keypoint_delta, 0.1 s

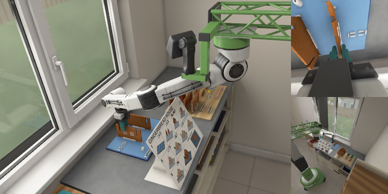R -229 956 1255, 0 100 0, -45 0 -89, 18. Base. Camera 1052, -6 52 85, 99 11 0

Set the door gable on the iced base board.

R500470500503501507496501493
